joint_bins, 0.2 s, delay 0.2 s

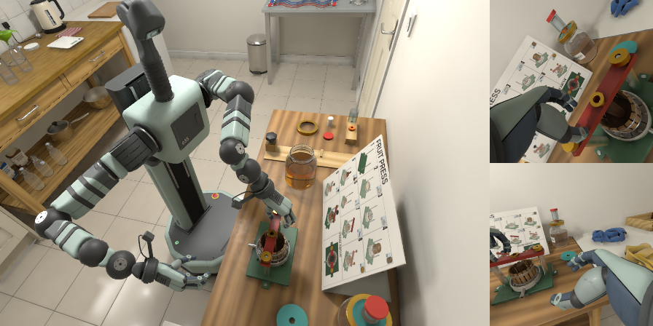R joints 128 111 60 117 41 -13 -38, 440 -366 146, 26 79 -55, 95 -32 -1, 56, tips 12 5 105, 19 73 106, 5 74 105, -8 34 55. L joints 115 -21 68 55 72 0 -8, 560 -124 139, -1 1 -100, -100 -7 1, 39, tips 11 -13 105, 20 -64 105, 5 -64 105, -8 -34 55. Torso joints 664. Base. Camera 774 -510 894, -43 52 -74, 84 54 -10

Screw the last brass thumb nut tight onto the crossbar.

128 128 128 127 128 128 128 177 128 128 128 128 128 128 128 128 128 128 128 128 131 141 132 153 131 135 139 116 128 128 128 128 128 128 128 128 128 128 128 128 128 128 128 128
